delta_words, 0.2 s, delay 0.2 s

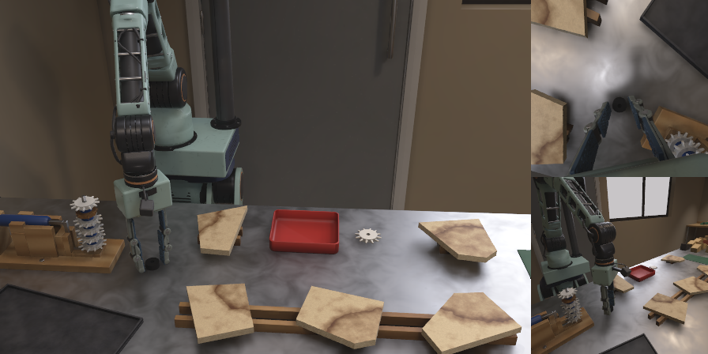R -250 716 968, -1 100 -1, -85 -1 -52, 41. Camera 743, -1 48 88, 100 2 0

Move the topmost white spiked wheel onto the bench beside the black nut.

R left 1 up 45 away 1 cw 3 open 31
